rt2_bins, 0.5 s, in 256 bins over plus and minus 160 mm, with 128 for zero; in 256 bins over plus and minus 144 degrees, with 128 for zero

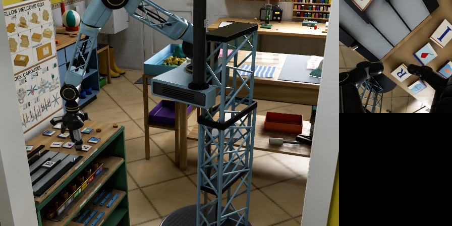R 429 485 60, 7 -3 -100, 87 -48 7, 48, tips 0 -37 158, 30 124 157, 0 35 161, -30 125 157. Base. Camera -979 1643 978, 55 -74 -40, -80 -59 -1

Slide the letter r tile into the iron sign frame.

0 127 91 124 129 129 93 174 128 128 128 128 128 128 128 128 128 128 128 128 128 128 128
